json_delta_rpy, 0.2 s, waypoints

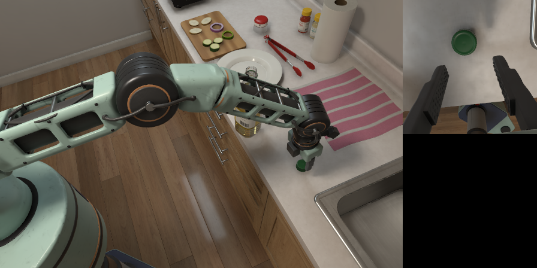R 500 -606 63, 10 -9 -99, -68 -74 0, 50. Camera 19 -566 821, 50 30 -81, 39 -91 -9

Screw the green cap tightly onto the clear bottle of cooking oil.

{"arm": {"position": {"x": 5.0, "y": 2.0, "z": -10.9}}}
